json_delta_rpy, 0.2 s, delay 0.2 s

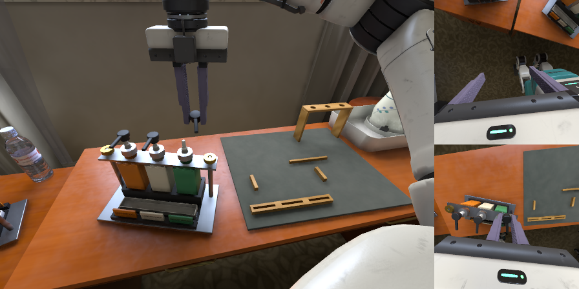R 465 -209 233, 1 0 -100, -62 -79 0, 24. L 281 301 366, 0 0 -100, 0 -100 0, 128. Base. Head -34 37. Camera 142 -48 432, 66 -44 -61, -56 -83 0

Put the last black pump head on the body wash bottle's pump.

{"right": {"position": {"x": -2.6, "y": 5.4, "z": -10.3}, "grip": 0.00}}
